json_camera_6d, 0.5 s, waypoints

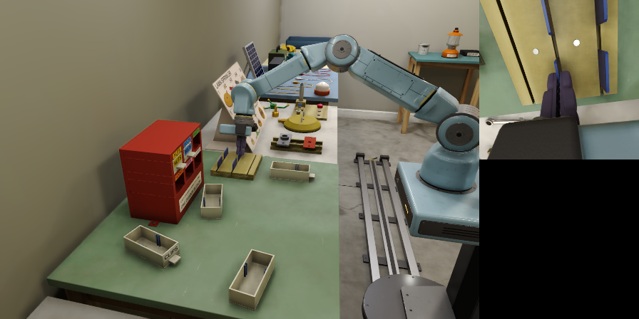R 4 -28 1191, -9 99 9, -97 -11 22, 2. Base. Camera 552, -1 -89 -45
{"arm": {"position": [0.004, -0.028, 1.191], "rotation": [-0.224, 0.069, -0.972, -0.971, -0.107, 0.216], "gripper": 0.002}, "base": [0.000, 0.000, 0.000]}

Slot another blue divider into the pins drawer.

{"arm": {"position": [0.015, -0.053, 1.171], "rotation": [-0.224, 0.070, -0.972, -0.971, -0.105, 0.216], "gripper": 0.000}, "base": [0.000, 0.000, 0.000]}
